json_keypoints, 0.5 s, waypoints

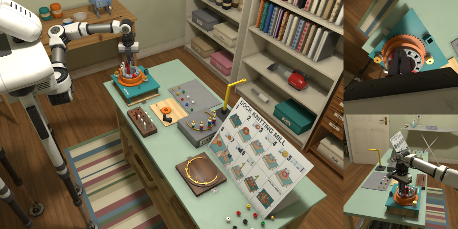R 680 175 155, 1 0 -100, 86 -50 0, 5. Base. Camera 179 -1167 1083, 36 62 -69, 86 -50 0
{"arm": {"points": [679.0, 174.6, 274.9, 668.8, 181.1, 154.8, 690.8, 168.3, 154.9]}, "base": [0.0, 0.0, 0.000]}

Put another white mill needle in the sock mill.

{"arm": {"points": [680.0, 174.0, 273.9, 662.4, 184.8, 153.9, 697.4, 164.5, 153.8]}}
